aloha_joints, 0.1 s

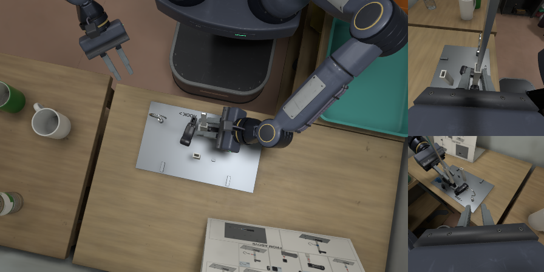R joints -54 -10 -64 125 26 29 101, 426 -220 188, 59 49 -64, 64 -77 0, 24. L joints 10 43 22 91 23 47 80, 513 8 108, 0 -79 -62, -100 0 0, 24. Torso joints 419. Base. Camera 658 45 1104, -12 -3 -99, -21 98 0
[0.177, 0.747, 0.379, 1.589, 0.410, 0.829, 1.388, 0.22, -0.934, -0.180, -1.121, 2.177, 0.459, 0.508, 1.754, 0.22, 0.419, 0.000, 0.000, 0.000]

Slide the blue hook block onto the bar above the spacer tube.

[0.187, 0.737, 0.378, 1.590, 0.410, 0.842, 1.384, 0.22, -0.933, -0.180, -1.120, 2.178, 0.458, 0.508, 1.755, 0.22, 0.419, 0.000, 0.000, 0.000]
